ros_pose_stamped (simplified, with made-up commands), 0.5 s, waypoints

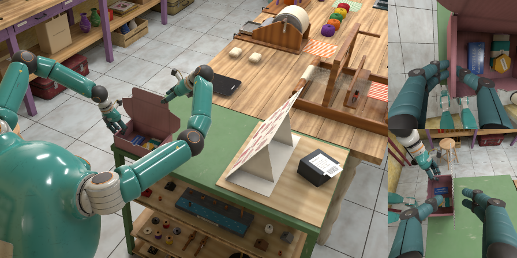R 626 -78 1105, -1 71 -70, 100 1 0, 36, tips 0 -27 146, 12 26 147, -12 26 146. L 535 114 902, 25 -17 -95, -3 -98 17, 4, tips 0 10 145, 12 -12 146, -12 -12 146. Base. Camera -512 -835 2057, 68 37 -63, 50 -87 2
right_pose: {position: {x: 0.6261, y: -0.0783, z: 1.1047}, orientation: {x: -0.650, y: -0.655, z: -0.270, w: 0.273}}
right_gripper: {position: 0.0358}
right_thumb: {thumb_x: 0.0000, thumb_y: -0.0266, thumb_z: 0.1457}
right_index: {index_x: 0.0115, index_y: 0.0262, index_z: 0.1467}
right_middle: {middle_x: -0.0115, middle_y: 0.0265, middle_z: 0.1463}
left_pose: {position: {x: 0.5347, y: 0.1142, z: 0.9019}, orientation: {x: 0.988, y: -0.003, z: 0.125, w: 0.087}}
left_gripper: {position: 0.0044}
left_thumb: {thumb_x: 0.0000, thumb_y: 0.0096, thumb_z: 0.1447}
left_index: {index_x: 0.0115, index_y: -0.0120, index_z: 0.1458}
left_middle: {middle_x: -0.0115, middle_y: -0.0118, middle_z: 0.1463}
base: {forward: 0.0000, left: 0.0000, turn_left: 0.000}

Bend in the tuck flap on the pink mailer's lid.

right_pose: {position: {x: 0.6263, y: -0.0517, z: 1.0779}, orientation: {x: -0.651, y: -0.654, z: -0.272, w: 0.273}}
right_gripper: {position: 0.0179}
right_thumb: {thumb_x: 0.0000, thumb_y: -0.0146, thumb_z: 0.1437}
right_index: {index_x: 0.0115, index_y: 0.0158, index_z: 0.1457}
right_middle: {middle_x: -0.0115, middle_y: 0.0179, middle_z: 0.1453}
left_pose: {position: {x: 0.5351, y: 0.1146, z: 0.9026}, orientation: {x: 0.988, y: -0.003, z: 0.126, w: 0.088}}
left_gripper: {position: 0.0000}
left_thumb: {thumb_x: 0.0000, thumb_y: -0.0090, thumb_z: 0.1340}
left_index: {index_x: 0.0115, index_y: 0.0012, index_z: 0.1407}
left_middle: {middle_x: -0.0115, middle_y: 0.0058, middle_z: 0.1385}
base: {forward: 0.0001, left: -0.0001, turn_left: 0.000}
